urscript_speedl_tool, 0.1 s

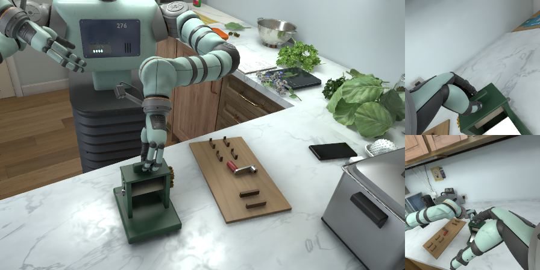R -258 285 673, 69 58 43, 49 7 -87, 81, tips 13 -10 103, 18 89 104, 3 90 105. L -82 464 528, -23 96 -18, -43 6 90, 10, tips 13 -28 104, 18 -50 105, 3 -51 105. Base. Camera 621, 6 58 82, 100 -10 0

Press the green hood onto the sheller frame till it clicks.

speedl(in_tool([0.000, 0.000, 0.000, 0.00, 0.00, 0.00]), a=5) # right
rq_move(0) # right
set_thumb([0.000, 0.000, 0.000]) # right
set_index([0.000, 0.000, 0.000]) # right
set_middle([0.000, 0.000, 0.000]) # right
speedl(in_tool([-0.006, 0.001, 0.003, 0.00, 0.00, 0.00]), a=5) # left
rq_move(255) # left
set_thumb([-0.010, 0.068, 0.020]) # left
set_index([0.002, -0.032, 0.001]) # left
set_middle([-0.001, -0.015, 0.002]) # left
set_base([0.000, 0.000, 0.00])
